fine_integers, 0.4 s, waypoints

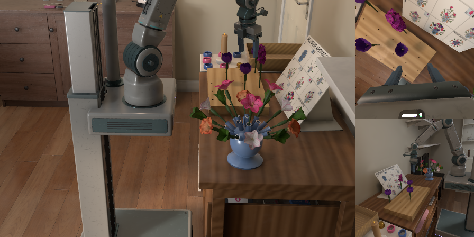R 466 274 255, 10 11 -99, 65 -76 -2, 68. Base. Camera 242 -1600 889, -3 89 -45, 100 4 0
46625,27363,25492,-28809,-10607,-1960,6840,0,0,0

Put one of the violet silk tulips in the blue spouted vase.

46599,34119,21204,-28580,-11087,-2518,6840,3,1,3
